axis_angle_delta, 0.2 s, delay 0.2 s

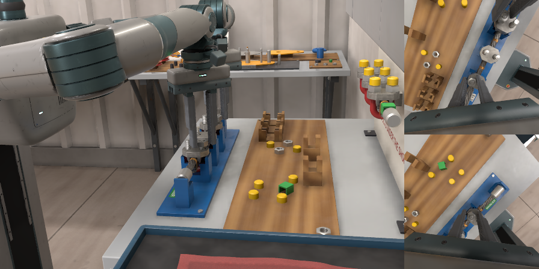R 544 -73 99, 0 0 -100, -80 -60 0, 33. L 532 118 99, 0 0 -100, -81 -59 0, 28. Camera 818 -1006 447, -27 91 -33, 96 26 -6

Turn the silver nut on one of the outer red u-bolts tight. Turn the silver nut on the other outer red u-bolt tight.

right position: 0.2 0.5 -0.2; rotation: 0.00 0.00 1.00 55.9; gripper: 3.8
left position: 0.2 0.4 -0.1; rotation: 0.00 0.00 1.00 56.3; gripper: 3.8
